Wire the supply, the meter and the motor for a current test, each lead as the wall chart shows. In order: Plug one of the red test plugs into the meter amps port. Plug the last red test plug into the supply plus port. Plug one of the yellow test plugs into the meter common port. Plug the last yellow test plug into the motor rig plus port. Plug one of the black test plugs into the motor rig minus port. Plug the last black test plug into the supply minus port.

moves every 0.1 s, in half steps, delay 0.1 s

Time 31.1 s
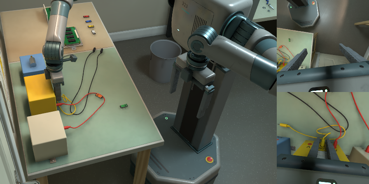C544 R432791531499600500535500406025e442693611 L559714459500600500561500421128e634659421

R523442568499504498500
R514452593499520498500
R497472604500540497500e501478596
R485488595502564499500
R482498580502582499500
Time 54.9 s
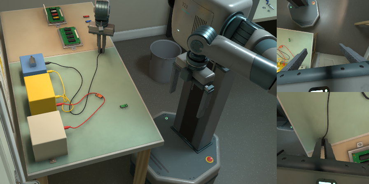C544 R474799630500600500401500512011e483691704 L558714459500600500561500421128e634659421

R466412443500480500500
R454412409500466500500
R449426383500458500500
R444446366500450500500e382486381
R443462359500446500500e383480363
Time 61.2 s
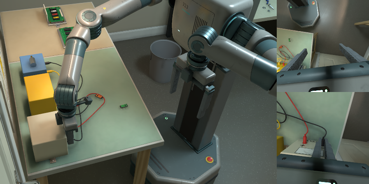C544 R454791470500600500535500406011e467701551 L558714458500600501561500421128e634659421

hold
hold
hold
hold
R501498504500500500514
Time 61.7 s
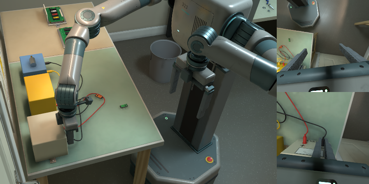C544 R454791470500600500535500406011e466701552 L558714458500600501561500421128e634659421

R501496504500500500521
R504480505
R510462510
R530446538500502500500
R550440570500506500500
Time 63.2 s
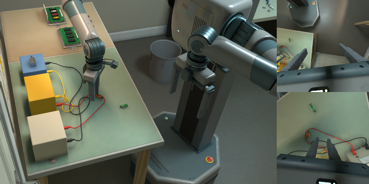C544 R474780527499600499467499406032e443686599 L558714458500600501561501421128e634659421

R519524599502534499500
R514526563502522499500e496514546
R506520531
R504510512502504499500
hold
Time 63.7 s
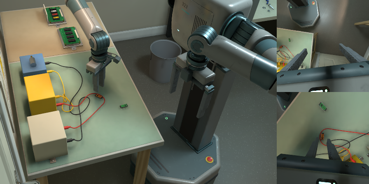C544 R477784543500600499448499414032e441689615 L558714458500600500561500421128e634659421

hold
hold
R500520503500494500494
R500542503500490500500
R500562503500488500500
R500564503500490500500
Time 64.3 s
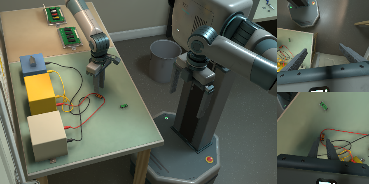C544 R477788543500600500450500413026e441691614 L559714458500600500561500421128e634659421

R500554503
R500536503498496501500
R500518503
R501508502498500501484
hold
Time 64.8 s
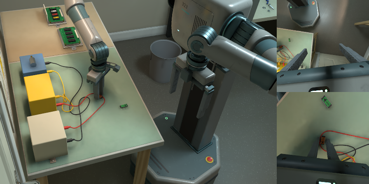C544 R477798544500600500455500411026e442698613 L558714458500600500561500421128e634659421

R501500502500500500500
hold
R501498502
R501490504
R502480509500496500500
R504470518500470500500e498472507
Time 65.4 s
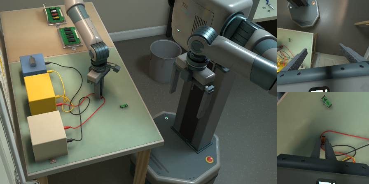C544 R477798544500600500455500411015e442698613 L558714458500600500561500421128e634659421

R505468526500440500500e497464512
R505476532500412500500e496464518
R504484535500400500500e498468520
R504496535500400500500
R503502530500412500500
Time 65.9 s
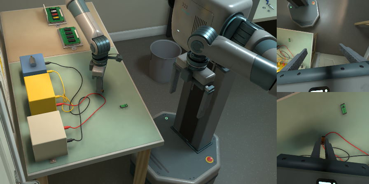C544 R478793549500600500497500400015e441691617 L558714458500600500561500421128e634659421

R504510525502438499500
R502512519503466500500
hold
R502504506500496500500
hold
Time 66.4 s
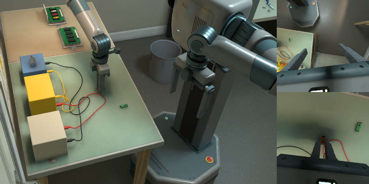C544 R478795553500600500539500408015e441690619 L558714458500600500561500421128e634659421

hold
hold
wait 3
R502500499
hold
hold
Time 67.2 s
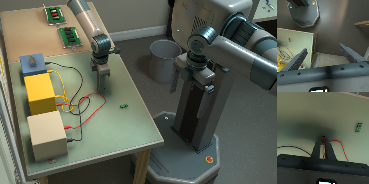C544 R478795553500600500540500408015e441690620 L558714458500600500561500421128e634659421

R501498502
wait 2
R501506502
R501514502
R501520502
R501518502
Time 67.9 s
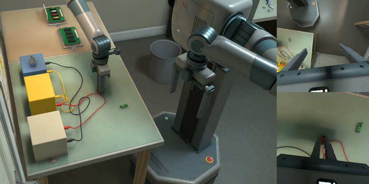C544 R479797553500600500540500408015e441691619 L558714458500600500561500421128e634659421

hold
R501504502498500501511
hold
hold
hold
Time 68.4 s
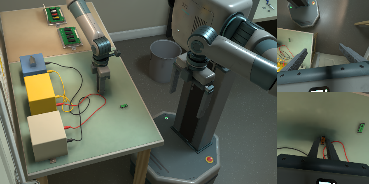C544 R479799553500600500540500408026e441693619 L558714458500600500561500421128e634659421

R500482503
R500460503
R501424502e498448507
R501394502500500500524e501430512
R501372502e504414515
R501364502
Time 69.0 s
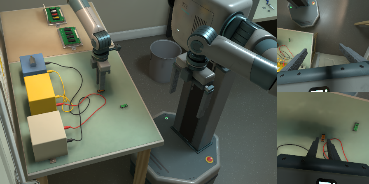C544 R478788553500600499540500408047e441686621 L558714458500600500561500421128e634659421

R501368502
R501384502502500499500
R502412503
R502440503
R501468502
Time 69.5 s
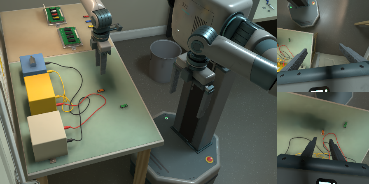C544 R478762553500600500540500408050e442670626 L558714458500600500561500421128e634659421

hold
hold
R501498502
hold
hold
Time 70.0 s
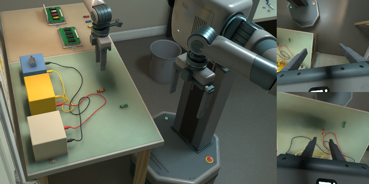C544 R478758553500600500540500408050e443668627 L558714458500600500561500421128e634659421

hold
hold
hold
hold
hold
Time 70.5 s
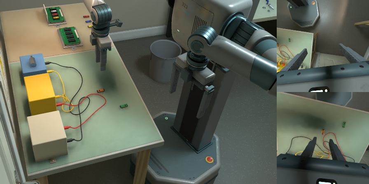C544 R478758553500600500540500408050e443668627 L558714458500600500561500421128e634659421

done
